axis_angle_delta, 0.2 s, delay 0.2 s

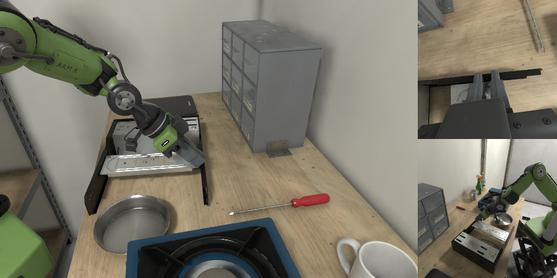R 232 509 940, 47 44 -77, 68 -73 0, 13. Camera 563 84 1335, -48 69 -54, 83 56 -2

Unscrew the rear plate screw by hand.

position: 0.0 -0.1 0.0; rotation: 0.01 -0.02 -1.00 18.3
